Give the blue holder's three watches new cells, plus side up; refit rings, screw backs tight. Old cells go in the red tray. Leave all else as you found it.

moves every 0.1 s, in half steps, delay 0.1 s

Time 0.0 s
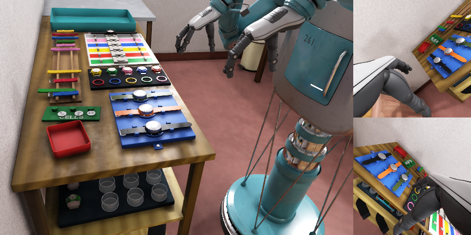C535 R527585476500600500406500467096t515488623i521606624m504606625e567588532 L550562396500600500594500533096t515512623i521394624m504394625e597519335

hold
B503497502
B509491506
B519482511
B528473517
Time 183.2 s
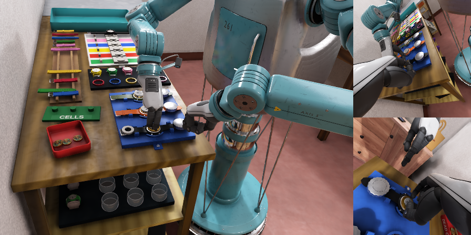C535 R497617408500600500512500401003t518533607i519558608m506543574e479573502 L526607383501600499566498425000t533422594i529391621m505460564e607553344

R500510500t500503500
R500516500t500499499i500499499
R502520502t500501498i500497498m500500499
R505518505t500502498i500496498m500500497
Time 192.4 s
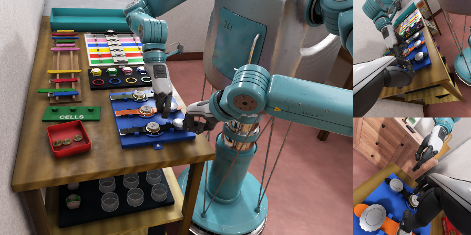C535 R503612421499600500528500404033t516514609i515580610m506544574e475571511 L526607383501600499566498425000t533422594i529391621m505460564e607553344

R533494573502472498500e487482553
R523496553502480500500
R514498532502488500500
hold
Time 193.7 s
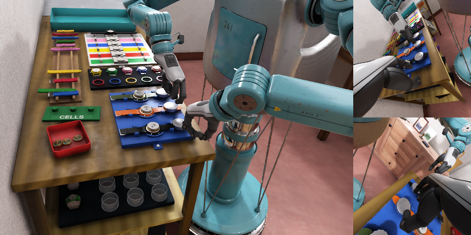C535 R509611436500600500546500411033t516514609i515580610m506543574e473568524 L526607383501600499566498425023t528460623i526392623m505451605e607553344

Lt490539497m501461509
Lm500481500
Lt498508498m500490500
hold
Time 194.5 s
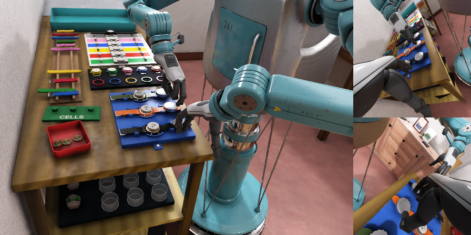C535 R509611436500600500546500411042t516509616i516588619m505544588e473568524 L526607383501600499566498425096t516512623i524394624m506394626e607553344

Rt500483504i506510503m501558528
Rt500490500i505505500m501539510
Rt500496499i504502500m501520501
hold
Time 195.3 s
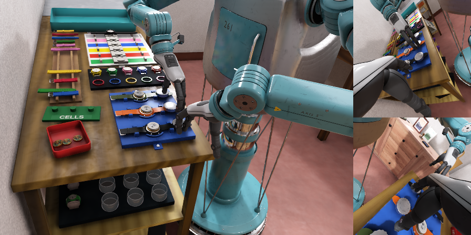C535 R509611436500600500546500411083t515499624i524595626m506597626e473568524 L526607383501600499566498425096t516512623i524394624m506394626e607553344

Rt500512500i500492499m500489500
Rt500506500i500489500m500488500
Rt500507500i500489500m500489500
Rt500505500i500495500m500495500
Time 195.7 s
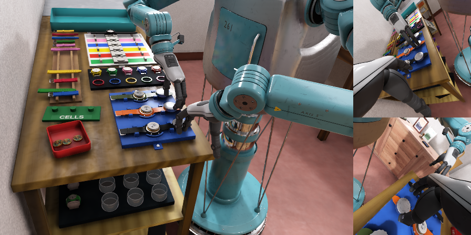C535 R509611436500600500546500411058t515510624i524583625m506583625e473568524 L526607383501600499566498425096t516512623i524394624m506394626e607553344

Rt500501500i501500500m500499500
Rt500505500i500498500m500498500
Rt500499500i500499500m501500500
Rt500504500i500497500m500497500
Rt500499500i500499500m500499500
R498508502
R496518501t500499500
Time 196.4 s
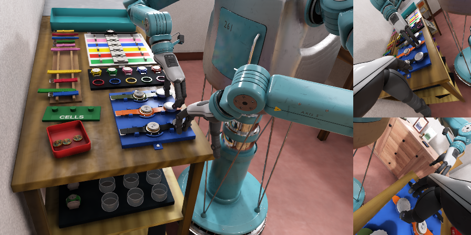C535 R509611436500600500546500411050t515514624i524579625m506580625e473568524 L526607383501600499566498425096t516512623i524394624m506394626e607553344

R498524502
R500524500
R500520500
R500514500
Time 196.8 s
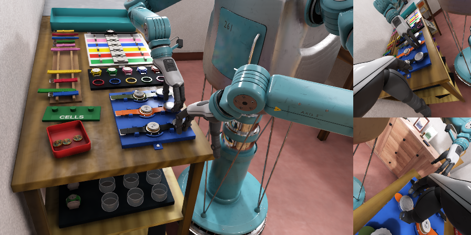C535 R509615436500600500546500411051t515513624i524579625m506580625e474569524 L526607383501600499566498425096t516512623i524394624m506394626e607553344

hold
R500502500
Rt500502500i500498500m500498500
Rt500507500i500495500m500495500
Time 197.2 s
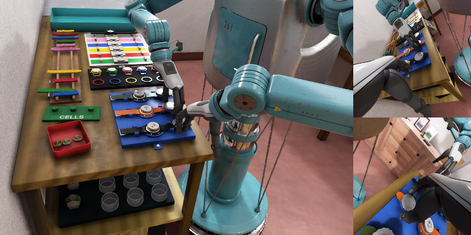C535 R509617436500600500546500411051t515513624i524579625m506579625e474570525 L526607383501600499566498425096t516512623i524394624m506394626e607553344

Rt500510500i500495500m500495500
Rt500505500i500495500m500495500
Rt499500500i500495500m500495500
Rt500503499i500498499m500498499
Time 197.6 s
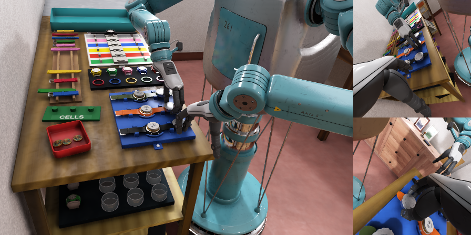C535 R509617436500600500546500411040t515519625i524575626m506575626e474570525 L526607383501600499566498425096t516512623i524394624m506394626e607553344

Rt501510498i499497499m500497499
Rt501516497i499496499m500496498
Rt501514498
Ri500493499m500494498
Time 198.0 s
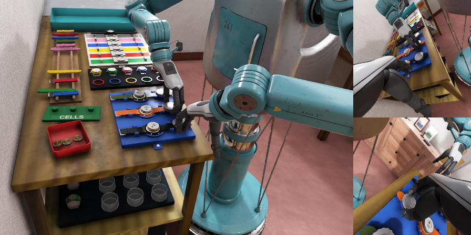C535 R509617436500600500546500411038t515521624i524574625m506574625e474570525 L526607383501600499566498425096t516512623i524394624m506394626e607553344

hold
R500490500
R500476500
R494474499500496500500
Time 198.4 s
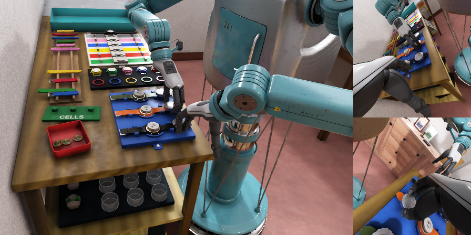C535 R509614436500600500546500411038t515521624i524574625m506574625e474569524 L526607383501600499566498425096t516512623i524394624m506394626e607553344

R488480496500490500500
R479488491500480500500
R469494488500470500500
R463500487500466500500
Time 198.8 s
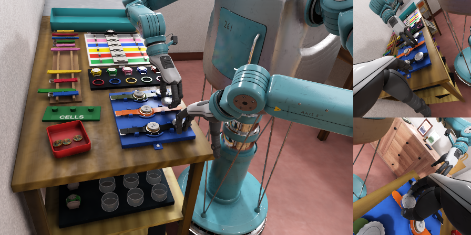C535 R505612435500600500558500418038t515521624i524574625m506574625e472566522 L526607383501600499566498425096t516512623i524394624m506394626e607553344

R461500487500464500500
R462500485500464500500
R462500485500464500500
R464500485500466502500
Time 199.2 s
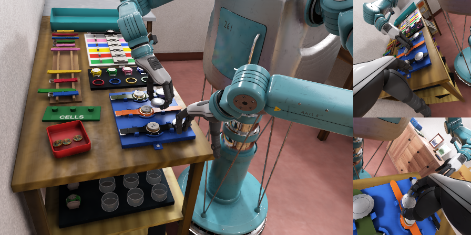C535 R496612432500600500577500436038t515521624i524574625m506574625e470563515 L526607383501600499566498425096t516512623i524394624m506394626e607553344

R467500488500468502500
R473500490500474500500
R481500493500482500500
R490500497500490500500
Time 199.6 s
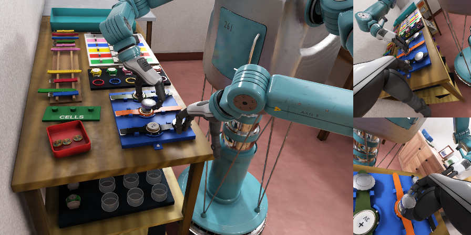C535 R491612430500600500587500450038t515521624i524574625m506574625e470562510 L526607383501600499566498425096t516512623i524394624m506394626e607553344

hold
hold
R500506500
R498512500
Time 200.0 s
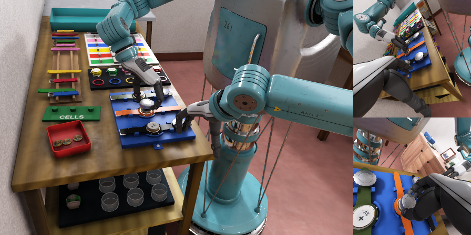C535 R490612430500600500588500453038t515521624i524574625m506574625e470562508 L526607383501600499566498425096t516512623i524394624m506394626e607553344

R498516500
R500516500
R500514500
R500510502502502502500
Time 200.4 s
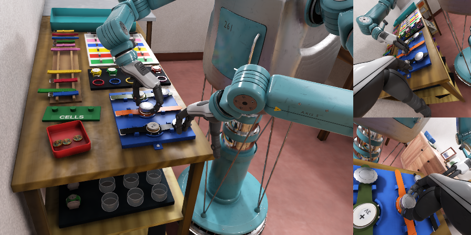C535 R490615429500600500588500453038t515521624i524574625m506574625e471563508 L526607383501600499566498425096t516512623i524394624m506394626e607553344

R500506500500514502500
R502504500500528500500
R502500500500546500500e495500538
R500500500500560500500
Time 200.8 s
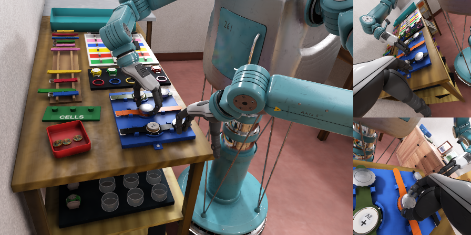C535 R490616430499600501578501437038t515521624i524574625m506574625e471564513 L526607383501600499566498425096t516512623i524394624m506394626e607553344

R500500500498578500500t502513497i498494499m500495499
R502500500498592500500
R502500500498598500500
R502500498500600500500
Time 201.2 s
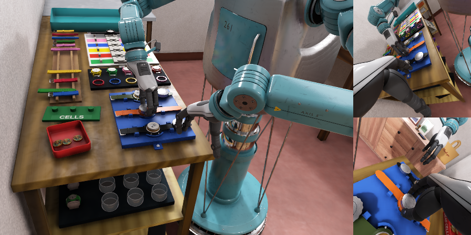C535 R490616430499600500535501406038t515521624i523574625m507574625e471565521 L526607383501600499566498425096t516512623i524394624m506394626e607553344

R500500498500596500500
R498500498498590500500t502511498
R498498498498570500500t501505500i500498500m500498500
R498498500500544500500t500499500i500501500m500501500
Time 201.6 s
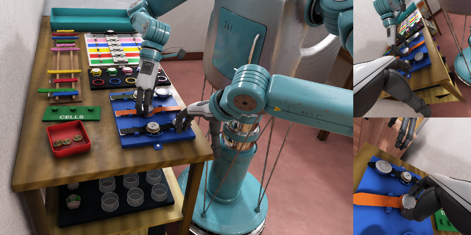C535 R490616430500600500466500406039t516520624i523574625m507574625e478575523 L526607383501600499566498425096t516512623i524394624m506394626e607553344

R498500500500510500500
R500500500502480500500t500499500i500502500m500502500
R500500500502442500500t500498500i500503500m500503500
R500502500502410500500t500497500i500504500m500504500
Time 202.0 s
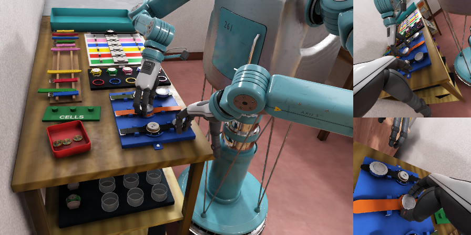C535 R491616430500600500471500404042t515518624i523575625m507576625e478576522 L526607383501600499566498425096t516512623i524394624m506394626e607553344

R500500500500396500500t500497500i500502500m500502500e456430498
R498498500500396498500i500501500m500501500
R496498499500398498500
R498498500500398498500
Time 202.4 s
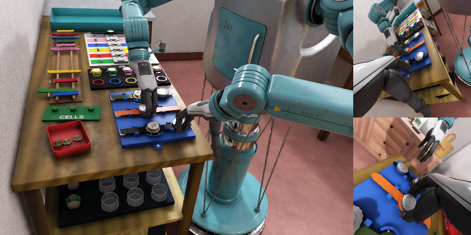C535 R490616430499600501549501413048t515515624i523578625m507578625e470562520 L526607383501600499566498425096t516512623i524394624m506394626e607553344

R500498498498404498500t500505500i500496500m500496500
R500498498498426498500t500506500i500495500m500495500
R500498498500454500500m500495500
R500500500500478500500t500501500i501500500m499500500
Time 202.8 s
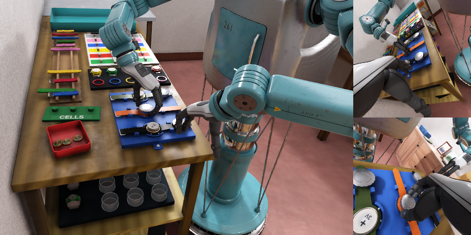C535 R490616429500600500587500450040t515519625i523574625m507574625e470561509 L526607383501600499566498425096t516512623i524394624m506394626e607553344

Rt500506499i500499500m500499500
Rt500511498i500496499m500497499
Rt500513497i499495499m500495498
hold
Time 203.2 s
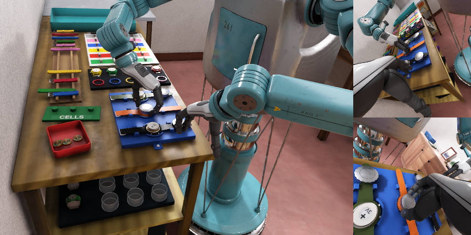C535 R490616430500600500588500453038t516520624i524573625m506574625e470561508 L526607383501600499566498425096t516512623i524394624m506394626e607553344

R502500500500512502500t501516497i499494499m500493498
R502500500500530502500i499493499
R500502500500556500500t501518496i499491498m500491498
R500502500500584500500m500492498
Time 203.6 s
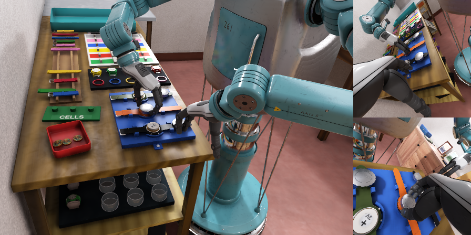C535 R490616430499600500576501435037t516521624i524573625m506573625e469561513 L526607383501600499566498425096t516512623i524394624m506394626e607553344

R502500500500600500500t500517497i499492499e514528564
R502500498498606500500t501516497i499493499e539568556
R500502500500612500500e552584535
R498502500500616500500t502515497i499495499m500494499
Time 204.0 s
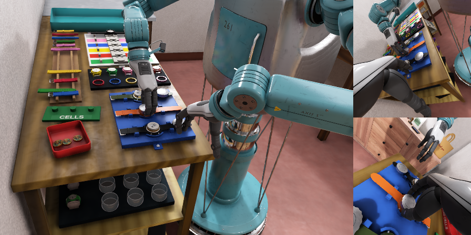C535 R491616430499600501522501403037t515521624i524572625m506573625e473567522 L526607383501600499566498425096t516512623i524394624m506394626e607553344

R498500498498602500500t501508499i500497500m500497500
R498500500498572500500t500501500i500499500m500499500
R498500500500534500500t500499500i500501500m500501500
R500500500502496502500t500499500i500501500
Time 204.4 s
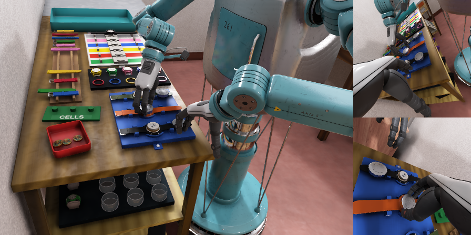C535 R490616430500600500462500408039t515519625i524573625m506574625e482580523 L526607383501600499566498425096t516512623i524394624m506394626e607553344

R500500500502458502500t500498500i500502500m500502500
R500502502502420500500t500498500i500503500m500503500
R500502502502396498500t500496500i500503500m500504500
R498498500500392498500i500503500
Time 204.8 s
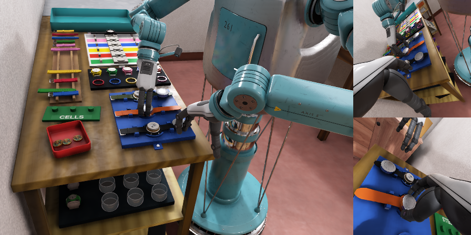C535 R490616430499600501499501400044t515517625i524576625m506577625e479576524 L526607383501600499566498425096t516512623i524394624m506394626e607553344

R498498498500392498500m500501500
R498498498500392498500
R500498500500398498500t501505500i500496500m500497500
R500498500498422498500t501506500i500495500m500495500
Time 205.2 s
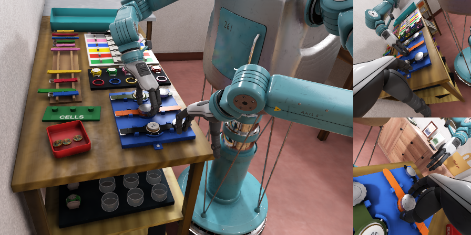C535 R490616430499600501575501434047t515515625i524577625m506578625e472565514 L526607383501600499566498425096t516512623i524394624m506394626e607553344

R502500500498454500500t500506500i500495500m500495500
R500500500500494500500t500501500i499500500m500499500e497492494
R500502498502530500500t500507499i499498500m500499500
R500502500502572500500t501514497i499495499m500496498
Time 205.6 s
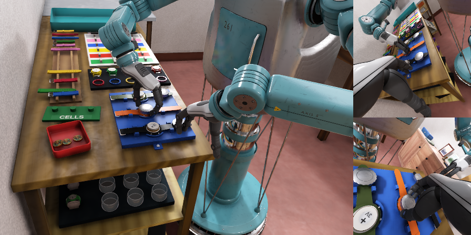C535 R490616429500600501581501442041t515519625i523574625m506574625e471564511 L526607383501600499566498425096t516512623i524394624m506394626e607553344

R502502500500600500500t501519496i500492499m500493498e513528572
R502500500498610502500i500492498m500493498e534558565
R502500500498612502500t502517496i499490498m500491498
R500500500498614500500e548562522
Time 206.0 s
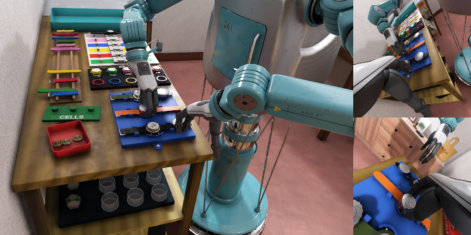C535 R490616430499600501530501404037t514521624i524573625m507574625e474570521 L526607384501600499566498425096t516512623i524394624m506394626e607553344

R498500498498610500500t502512498i499493499m500494499
R498498498498584500500t501504500i500498500m500498500
R500498500500550502500t500499500i500501500m500501500
R500498500500510502500i500502500m500502500
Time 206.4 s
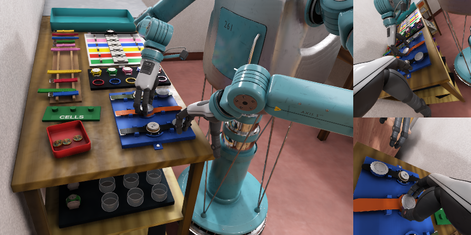C535 R490616430500600500464500407039t514520625i524573625m507574625e483582523 L526607383501600499566498425096t516512623i524394624m506394626e607553344

R500500500500474500500t500499500i500502500m500502500
R500502500502434500500t500499500i500503500m500503500
R500502500502402500500t500497500i500503500m500503500
R498500500500390500500i500503500
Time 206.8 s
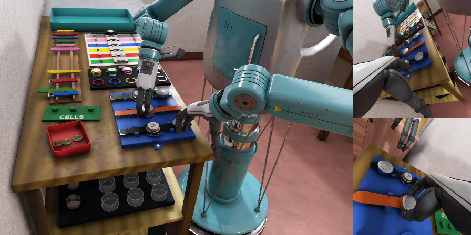C535 R491616430499600501491501400043t514518624i524576625m507577625e481579524 L526607383501600499566498425096t516512623i524394624m506394626e607553344

R496498499500390498500
R498498500500388498500t501498500
R500498498500388498500t501503500i499498500m500498500
R502498498500412498500t501506500i499495500m500495500
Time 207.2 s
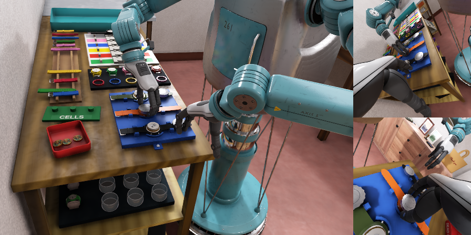C535 R490616430499600500572501431047t515516624i524578625m507578625e473567514 L526607383501600498566498425096t516512623i524394624m506394626e607553344

R502498500500444500500m500495500
R500500502500486500500t500501500i501500500m499500500
R500502500500524500500t500505499i500499500m500499499
R500502500500566500500t501512497i499496499m500496498
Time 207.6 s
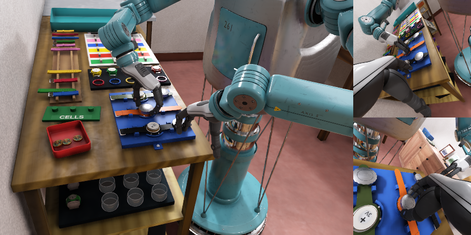C535 R490616430500600500585500447041t515519625i524575625m506575625e473566509 L526607383501600499566498425096t516512623i524394624m506394626e607553344

R500502500500596502500t501518496i499492499m500492498
R502500500500608500500e519532567
R502500500498610500500t501517496i499490498m500492498e538552547
R502500498498612500500t502517497m500492498
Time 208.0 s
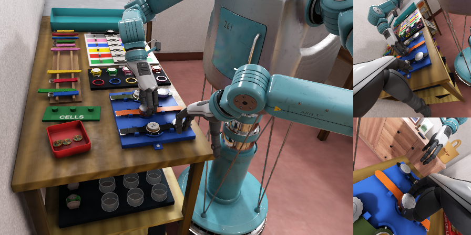C535 R490616430499600501533501406038t515521624i524574625m506574625e474570521 L526607383501600499566498425096t516512623i524394624m506394626e607553344

R500500498498614500500t502515497i499492498m500493498
R500498498498592500500t501506499i500497500m500497500
R500498498498558500500t500500499i500501500m500501500
R500498498500516502500i500502500m500502500
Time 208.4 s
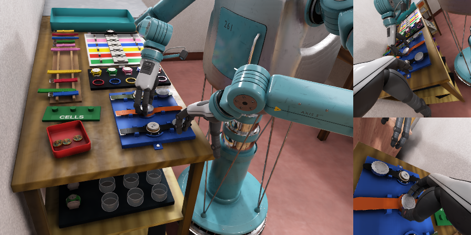C535 R490616430500600500465500406039t514520624i524573625m507573625e484582523 L526607383501600499566498425096t516512623i524394624m506394626e607553344

R500500500502482500500t500499500i500503500m500503500
R500502500502442500500t501499500i500503500m500503500
R500502500502406500500t501498500i500503500m500503500
R498500502502388500500
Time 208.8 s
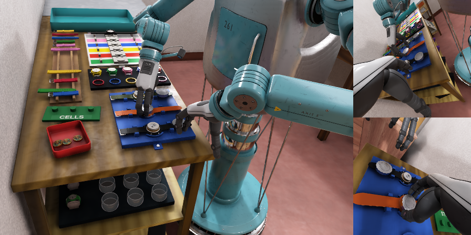C535 R491616430499600501487501401044t514518624i524577625m507577625e483580523 L526607383501600499566498425096t516512623i524394624m506394626e607553344

R496498499500386498500t500498500
R498498500500384498500i500501500
R500498498500386498500t500501501i500499500m500499500
R500498498500410498500t500504501i500495500m500496500
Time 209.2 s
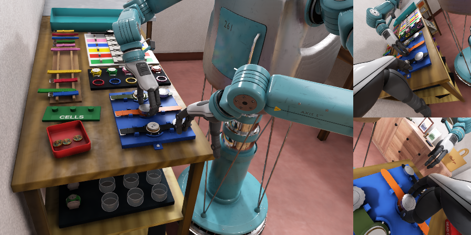C535 R490616430499600501564501423047t515516624i524578625m507578625e474569519 L526607383501600498566498425096t516512623i524394624m506394626e607553344

R500498498498442498500
R502502502500482500500t500504500i500495500m500496500
R500502500500518500500i499500500m499500500
R500502500500560500500t501509498i499498499m500498499
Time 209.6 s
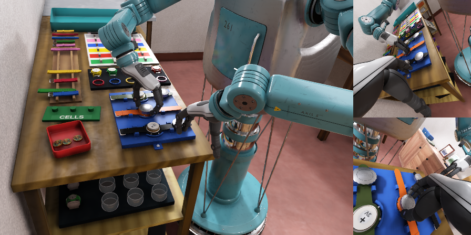C535 R490616430500600500583500444040t515519625i524573625m506574625e473567510 L526607383501600499566498425096t516512623i524394624m506394626e607553344

R500502500500594502500t502516497i499495499m500494499
R502500502500610500500t502517496i499492498m500493498
R502500500498612500500t502517496i499490498m500492498e524536551
R502500498498612500500
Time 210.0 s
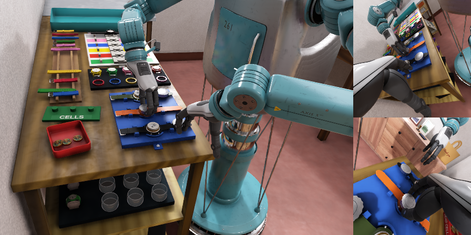C535 R490616430499600501525501403037t515521624i524574625m506573625e476572523 L526607383501600499566498425096t516512623i524394624m506394626e607553344

R500500498498614500500t501515497i499491499
R498498498498594500500t501507499i500496500m500497500
R498498498498562500500t500501500i500501500m500501500
R498500498500520500500t501499500i500502500m500502500
